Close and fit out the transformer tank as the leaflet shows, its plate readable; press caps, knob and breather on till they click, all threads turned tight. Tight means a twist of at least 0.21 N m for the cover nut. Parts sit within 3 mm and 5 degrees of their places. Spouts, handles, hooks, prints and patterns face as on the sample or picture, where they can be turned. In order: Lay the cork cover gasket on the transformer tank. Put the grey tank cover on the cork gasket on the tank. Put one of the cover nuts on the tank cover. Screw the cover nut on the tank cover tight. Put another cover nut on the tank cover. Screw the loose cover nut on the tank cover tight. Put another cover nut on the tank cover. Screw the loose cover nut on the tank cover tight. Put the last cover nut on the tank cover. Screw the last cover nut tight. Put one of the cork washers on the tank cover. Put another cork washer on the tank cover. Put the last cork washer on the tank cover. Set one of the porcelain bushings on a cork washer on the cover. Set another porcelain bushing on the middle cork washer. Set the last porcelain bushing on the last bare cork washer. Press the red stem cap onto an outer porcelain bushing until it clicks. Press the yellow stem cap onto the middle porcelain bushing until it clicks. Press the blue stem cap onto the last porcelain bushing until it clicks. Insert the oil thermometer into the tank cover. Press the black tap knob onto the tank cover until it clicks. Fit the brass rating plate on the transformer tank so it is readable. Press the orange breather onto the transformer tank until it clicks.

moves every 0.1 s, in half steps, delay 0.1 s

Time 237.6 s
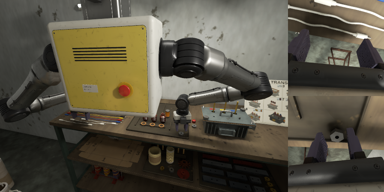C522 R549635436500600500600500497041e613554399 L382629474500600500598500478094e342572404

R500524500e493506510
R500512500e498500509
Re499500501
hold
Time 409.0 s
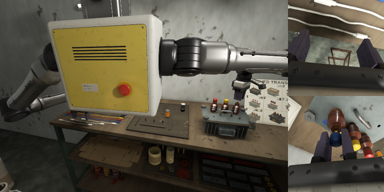C522 R634590448500600500419500442022e625523370 L382629474500600500598500478094e342572403

R500504500
R500510500
R500512500
R500512500
R500510500499500499500
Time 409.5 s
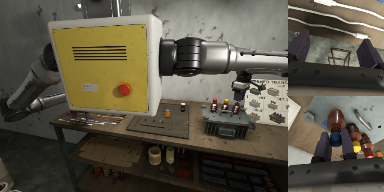C522 R634592448500600500419500442022e625523370 L382629474500600500598500478094e342572403

R501510501
R501510501
R500510500
R500510500
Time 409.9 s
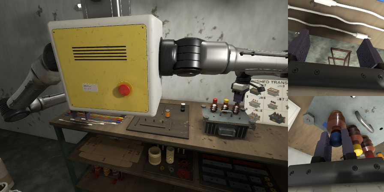C522 R634594448500600499419500442022e625524371 L382629474500600500598500478094e342572403

R500510500
R500510500
R500510500
R500516500
